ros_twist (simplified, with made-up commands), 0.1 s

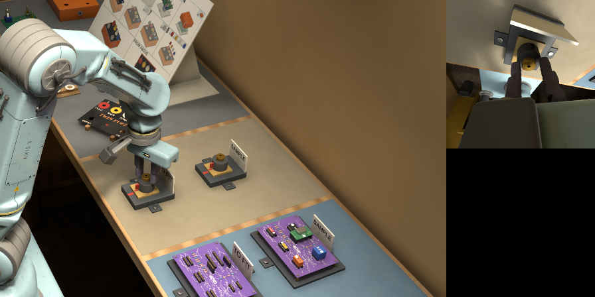R 396 81 61, 0 0 -100, 48 -88 0, 27. Camera -133 -1016 1057, 44 67 -60, 87 -49 9

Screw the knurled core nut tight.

twist: {linear: {x: -0.015, y: -0.017, z: -0.001}, angular: {x: 0.00, y: 0.00, z: 1.92}}
gripper: {position: 0.026}
